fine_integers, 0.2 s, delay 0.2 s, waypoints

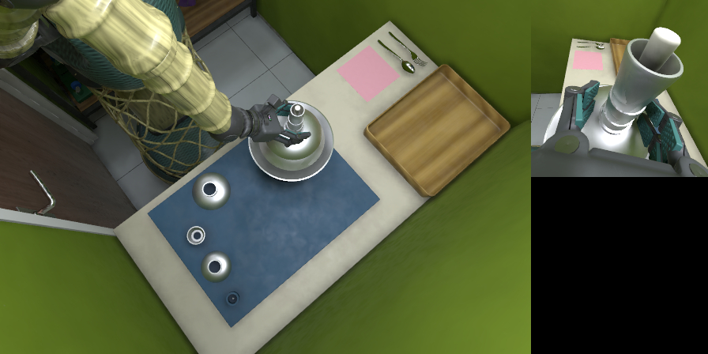R 559 205 279, 28 74 -61, 94 -35 0, 73. Camera 780 -78 1116, -18 15 -97, 63 78 0
55935,20487,27917,-20085,-13892,-9937,7345

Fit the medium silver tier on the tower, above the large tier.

55634,19699,28101,-20170,-13783,-9929,7804
